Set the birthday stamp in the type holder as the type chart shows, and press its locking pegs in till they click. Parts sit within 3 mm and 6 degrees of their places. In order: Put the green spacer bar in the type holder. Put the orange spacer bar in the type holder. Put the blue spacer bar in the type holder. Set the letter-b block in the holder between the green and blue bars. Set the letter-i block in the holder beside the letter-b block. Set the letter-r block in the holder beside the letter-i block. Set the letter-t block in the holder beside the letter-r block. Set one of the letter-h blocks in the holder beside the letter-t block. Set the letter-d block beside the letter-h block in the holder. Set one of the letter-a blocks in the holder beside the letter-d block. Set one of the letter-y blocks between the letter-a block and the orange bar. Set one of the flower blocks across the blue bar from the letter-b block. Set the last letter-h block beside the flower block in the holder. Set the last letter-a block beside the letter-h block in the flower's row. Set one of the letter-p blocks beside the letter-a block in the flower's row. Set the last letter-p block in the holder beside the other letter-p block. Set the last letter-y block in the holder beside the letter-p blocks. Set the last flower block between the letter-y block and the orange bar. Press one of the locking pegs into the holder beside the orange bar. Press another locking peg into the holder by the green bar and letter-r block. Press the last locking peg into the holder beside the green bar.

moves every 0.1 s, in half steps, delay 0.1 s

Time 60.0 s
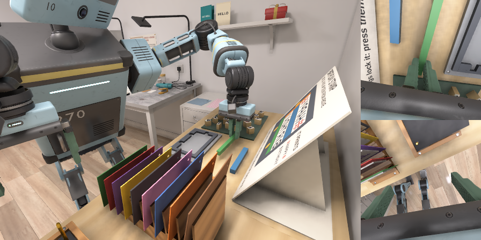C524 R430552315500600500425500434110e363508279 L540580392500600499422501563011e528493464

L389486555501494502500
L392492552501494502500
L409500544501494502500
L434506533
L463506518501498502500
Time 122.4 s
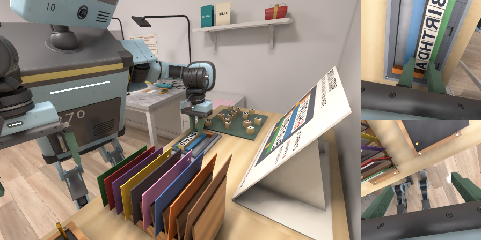C524 R430552315500600500425500434110e362507279 L511582401501600499418502558023e527539477

hold
L500502500500500500510
L500502500500500500507
hold
hold
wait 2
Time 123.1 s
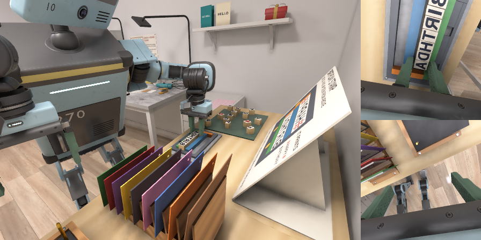C524 R430552315500600500425500434110e362507279 L511583401501600499418502558030e527539477

L500482500
L500452500
L518446500500492500505
L548464504500478500500
L582484507501460502500
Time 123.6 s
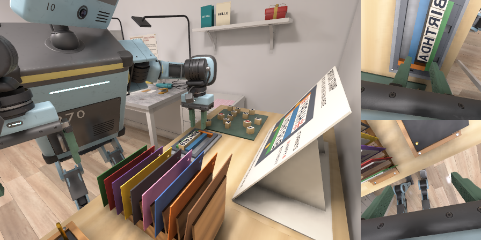C524 R430552315500600500425500434110e362507279 L515574402501600499414502552035e527536477

L609494507501448502500
L621498510503442500500
L626502509502438499500
L626506509500438500500
L626510509500438500500
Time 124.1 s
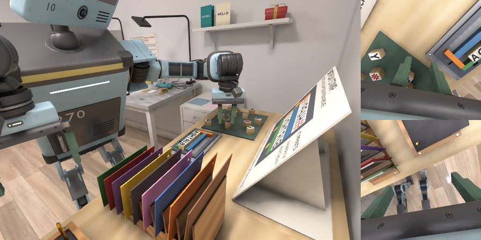C524 R430552315500600500425500434110e362507279 L547573405500600500400500501035e527535478

L611512507502446499500e509504474
L589514506500458497500
L558512503500472497500
L524508501
L506502500500496497500
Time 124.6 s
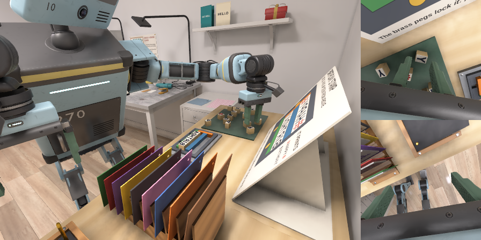C524 R430552315500600500425500434110e362507279 L566576406499600500405499468035e529536472

L500500500
hold
L497510497500502500500
L493528495500506500500
L492536497
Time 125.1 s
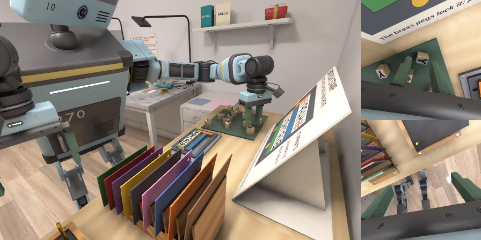C524 R430552315500600500425500434110e362507279 L566579406500600500405500469035e529537473

L496532498
L500520500
hold
L500502500500500500482
hold
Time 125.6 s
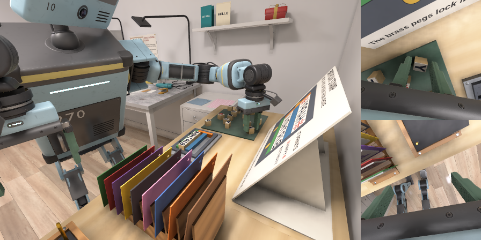C524 R430552315500600500425500434110e362507279 L565583406500600500405500470030e528538473

hold
hold
L500492500
L500478500500500500493
L490470501500488500504
L469474500500462500500
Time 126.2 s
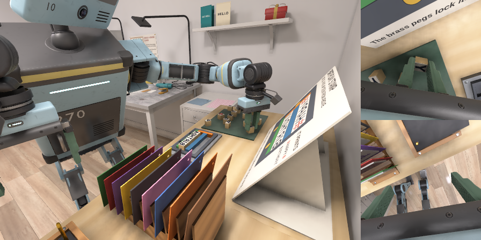C524 R430552315500600500425500434110e362507279 L565580406500600500405500469023e529537473

L450480500500438500500
L436484499501420502500
L429488500501410502500
L426490500500408500500
L425490501500408500500e494486521
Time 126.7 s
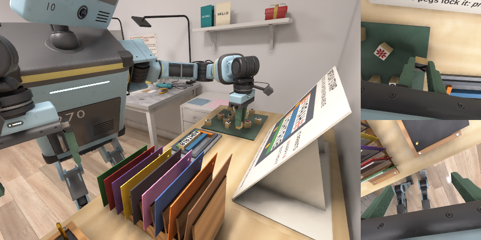C524 R430552315500600500425500434110e362507279 L550576406501600501444501417023e527536478

L428490501500408503500
L428492501500406503500
L429494500500408500500
L429496500500410500500
L429498500501412502500
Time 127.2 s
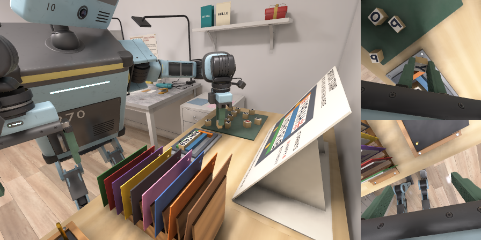C524 R430552315500600500425500434110e362507279 L531574405501600500524500403023e526534481

L432498500501412502500
L442502500500422500500
L453506501500438500500
L472506501500464500500
L488502502501486502500
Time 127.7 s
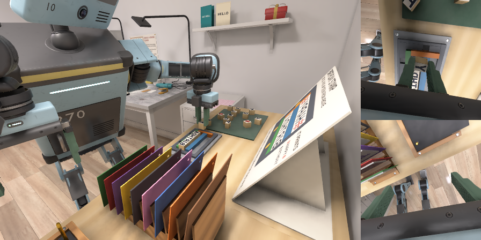C524 R430552315500600500425500434110e362507279 L515574405500600500580500440023e526536480

L497500500
hold
hold
L500508500499500498500
L500516500497500497500
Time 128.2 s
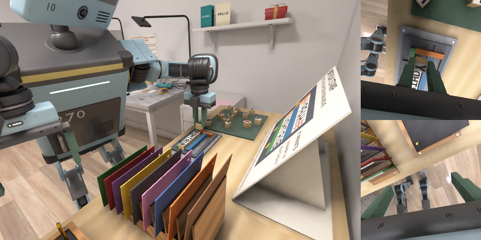C524 R430552315500600500425500434110e362507279 L514575405500600500581500442023e526536480

L499516498
L496510495
L496510495
L499516498
L500518500
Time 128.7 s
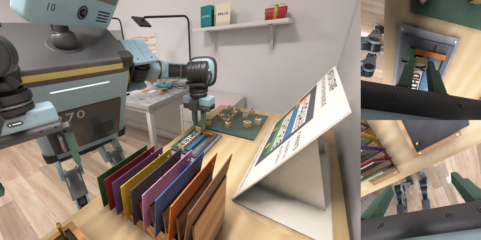C524 R430552315500600500425500434110e362507279 L514578405501600500581499442023e526537480

L500516503
L500514503
L498514501
hold
L500502500
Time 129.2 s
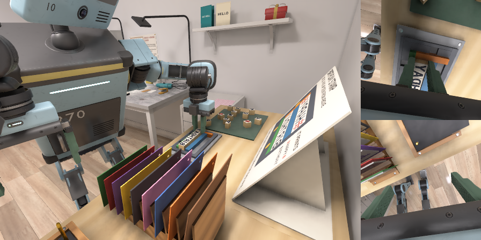C524 R430552315500600500425500434110e362507279 L514583405501600500581499442023e525538481

L500500500
hold
L500500500499500498510
L500500500500500500507
L500498500500500500500
L500474500
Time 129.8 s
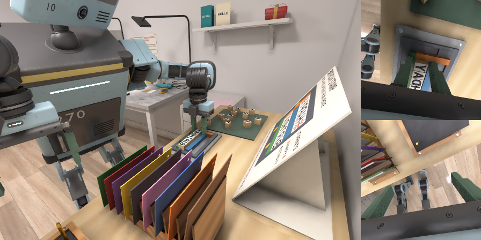C524 R430552315500600500425500434110e362507279 L514583405501600499581499442030e525538481

L503446500500502500505
L518450506500522500500
L537472510500548500500
L555490516501568502500
L567496517500580500500
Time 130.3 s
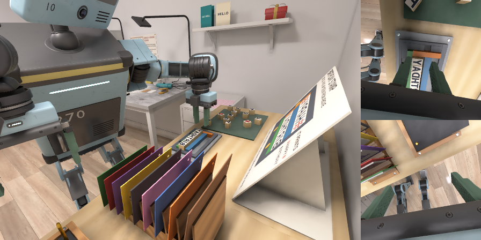C524 R430552315500600500425500434110e362507279 L519573407501600499566498425035e525533483

L571498518500586500500
L569498520500588500500e493478516
L568500518500588500500
L569500520500588500500
L569502520500588500500
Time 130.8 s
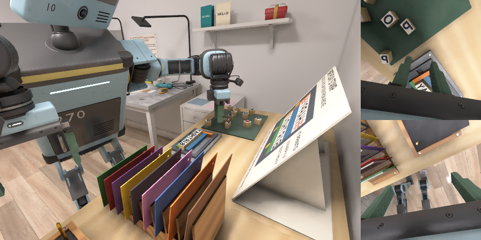C524 R430552315500600500425500434110e362507279 L537573412500600499492499400035e523529488

L572504520500590500500
L575506520500592500500
L572506520500592500500
L572508520500592497500
L568510518500584497500
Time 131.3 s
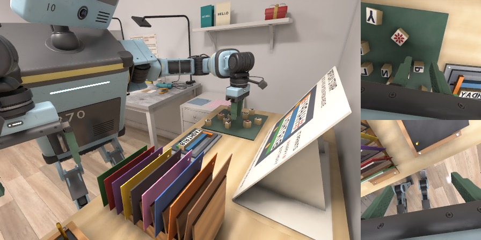C524 R430552315500600500425500434110e362507279 L557574418499600500421499438035e524530486

L555512516500570497500
L537510510499548498500
hold
L503502500502504499500
hold
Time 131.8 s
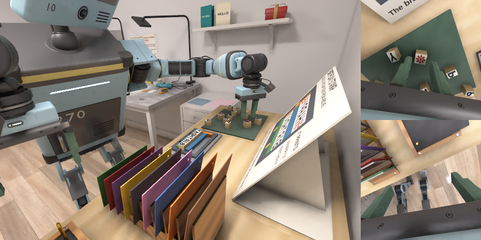C524 R430552315500600500425500434110e362507279 L567576421500600500402500478035e525532484

L500500500
L500508500500498500500
L500526503500492500500
L500536503500490500500
L500532500
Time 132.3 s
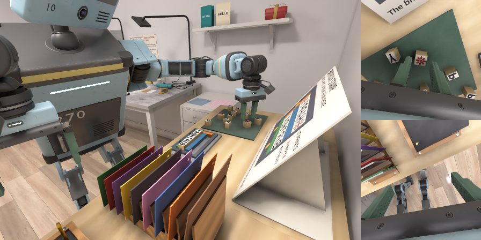C524 R430552315500600500425500434110e362507279 L567580421500600501403500475035e524533485

L500520500
hold
hold
L500500500500500500482
hold
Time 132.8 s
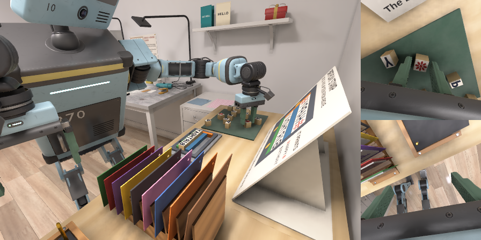C524 R430552315500600500425500434110e362507279 L567583421500600500404500474035e524533485

hold
hold
L500498500
L500486500500500500493
L495472497500502500504
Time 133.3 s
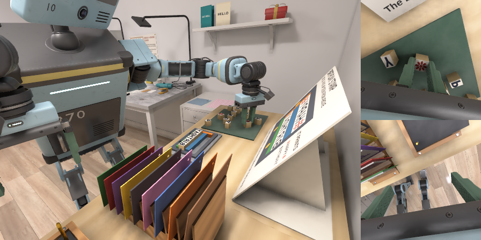C524 R430552315500600500425500434110e362507279 L567582421500600500404500474023e524533485

L476472481500510500500e502490499
L453478464500520500500
L430482449500530500500
L416486438498536501500
L409488433498538501500
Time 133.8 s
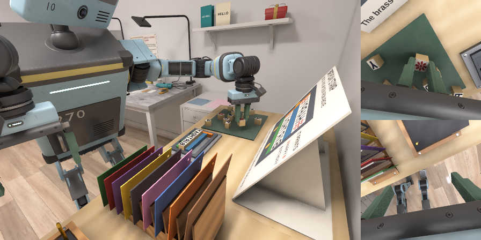C524 R430552315500600500425500434110e362507279 L553576410501600500400501494023e526533482

L410490432501538502500
L409490433501538502500
L409492433500538503500
L409494433498538501500e515518432
L408496432500540500500e519496426
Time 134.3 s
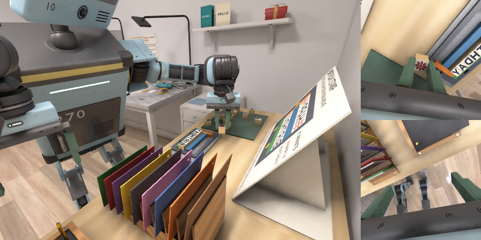C524 R430552315500600500425500434110e363507279 L529574392500600500404500529023e530540466

L408496432500540500500e519480423
L413498435498538501500e513484420
L428504446500530503500e510484431
L445508460500522503500e504488446
L472504479498512501500
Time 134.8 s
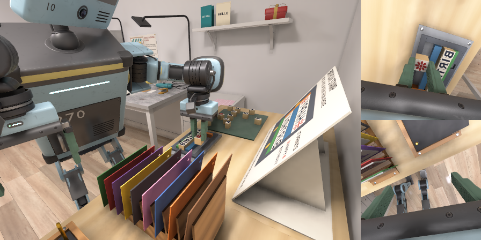C524 R430552315500600500425500434110e363507279 L509574376500600501417500556023e533536447

hold
L500500500500500500500
hold
hold
L497516500499500498500
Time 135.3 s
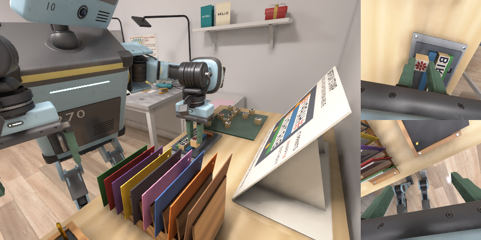C524 R430552315500600500425500434110e362507279 L507574375500600500419500558023e533536446

L494530502
L492526506499500498500
L492510506
L492504506
L495504504
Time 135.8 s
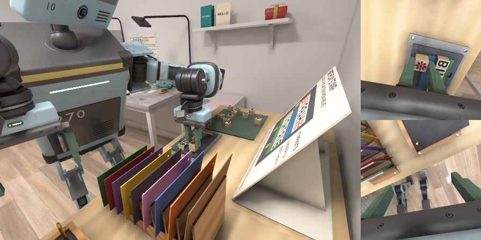C524 R430552315500600500425500434110e362507279 L506579376501600499419501558023e533538447

L498510501
L499518498
L497516497
L496506495
L497500497
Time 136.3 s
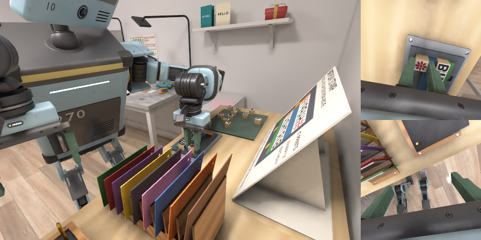C524 R430552315500600500425500434110e362507279 L505582376501600499419501558023e533540447

hold
hold
L500500500500500500510
L500500500500500500507
hold
hold
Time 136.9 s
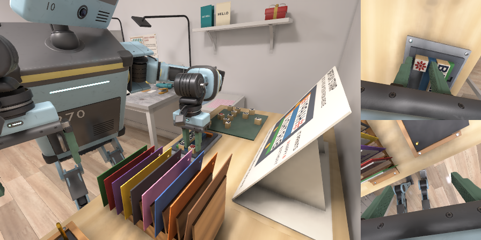C524 R430552315500600500425500434110e362507279 L505582376501600500419501558030e533540447

L500484500
L502454499
L513446510500498500505
L534466534500494500500
L561484559500490500500
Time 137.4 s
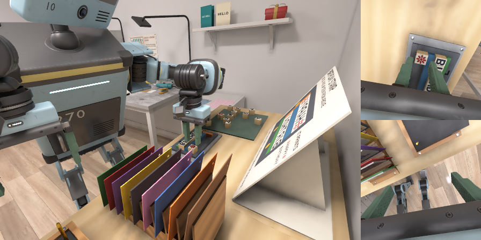C524 R430552315500600500425500434110e362507279 L507574377501600499418501557035e533536450

L580494579500488500500
L588496585501488502500
L591498588501486502500
L590500587500486500500
L591500588500486500500
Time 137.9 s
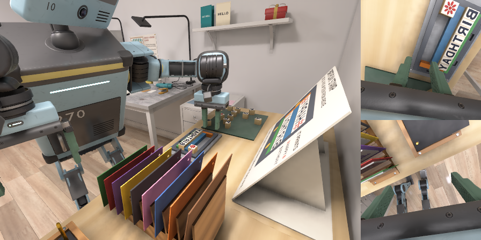C524 R430552315500600500425500434110e362507279 L529572399500600500412501547035e528529478

L591500588500486500500
L591500585502486499500
L592502587502486499500
L591504585500486500500
L592504590500486500500
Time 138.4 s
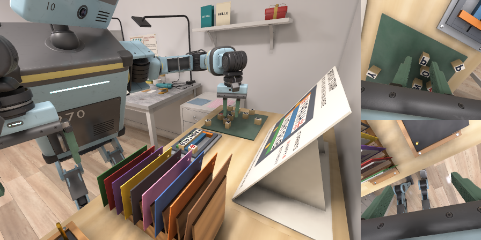C524 R430552315500600500425500434110e362507279 L553573423500600500407500536035e519523494

L591504588502486499500
L591506585502486499500
L591508585502486499500
L582508577500488497500
L566510562499490498500
